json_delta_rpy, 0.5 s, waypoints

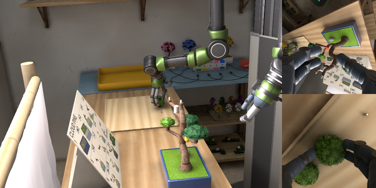R 263 -440 44, 0 0 -100, 87 49 -1, 44, tips 0 -30 145, 12 31 146, -12 33 146. L 398 381 305, 3 -64 -77, 79 48 -38, 26, tips 0 22 145, 12 -21 147, -12 -21 146. Base. Camera 1070 1118 734, -38 -86 -34, -90 43 -6

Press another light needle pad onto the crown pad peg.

{"right": {"position": {"x": 0.1, "y": 0.3, "z": 32.2}, "grip": 0.22, "thumb": {"thumb_x": 0.0, "thumb_y": 31.0, "thumb_z": -12.5}, "index": {"index_x": 0.0, "index_y": -26.5, "index_z": -8.1}, "middle": {"middle_x": 0.0, "middle_y": -28.4, "middle_z": -8.0}}, "left": {"position": {"x": 0.1, "y": 0.1, "z": 0.0}, "thumb": {"thumb_x": 0.0, "thumb_y": -0.1, "thumb_z": 0.0}, "index": {"index_x": 0.0, "index_y": 0.1, "index_z": 0.0}, "middle": {"middle_x": 0.0, "middle_y": 0.3, "middle_z": -0.1}}}
